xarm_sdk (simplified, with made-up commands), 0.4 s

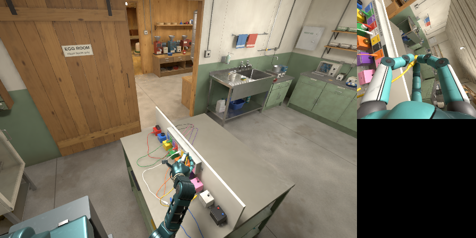R -243 564 1281, -65 75 -7, 61 58 54, 10, tips 0 -15 152, 9 5 151, -13 7 152. Base. Camera 264 201 1943, -71 42 -56, 49 87 3
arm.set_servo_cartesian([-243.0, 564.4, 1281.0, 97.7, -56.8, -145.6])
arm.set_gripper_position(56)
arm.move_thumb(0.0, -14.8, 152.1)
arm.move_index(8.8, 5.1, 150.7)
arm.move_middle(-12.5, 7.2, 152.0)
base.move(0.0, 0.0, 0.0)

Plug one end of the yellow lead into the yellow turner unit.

arm.set_servo_cartesian([-247.3, 563.3, 1385.9, 78.3, -56.7, -133.1])
arm.set_gripper_position(0)
arm.move_thumb(0.0, -12.6, 151.5)
arm.move_index(8.9, 4.6, 150.7)
arm.move_middle(-9.5, 4.2, 150.8)
base.move(0.2, 0.0, 0.0)
